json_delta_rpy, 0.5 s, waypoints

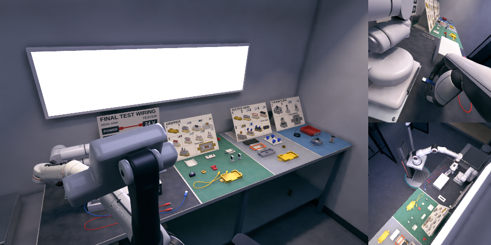R 743 -24 48, 20 -12 -97, -43 -90 3, 0, tips 25 52 154, 26 81 156, 9 64 89, -14 60 80, -31 59 73. Base. Camera -249 291 921, 59 -68 -42, -75 -66 2

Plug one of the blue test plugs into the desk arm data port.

{"arm": {"position": {"x": 16.1, "y": -6.3, "z": -28.4}, "rotation": {"roll": -0.5, "pitch": 0.0, "yaw": 0.5}, "thumb": {"thumb_x": 1.4, "thumb_y": 15.0, "thumb_z": -7.2}, "index": {"index_x": 2.8, "index_y": -15.2, "index_z": -8.3}, "middle": {"middle_x": 0.0, "middle_y": 0.1, "middle_z": 0.0}, "ring": {"ring_x": -0.2, "ring_y": 0.3, "ring_z": -0.4}, "little": {"little_x": 0.5, "little_y": 0.0, "little_z": 0.1}}, "base": {"forward": -0.1, "left": 0.0, "turn_left": 0.0}}
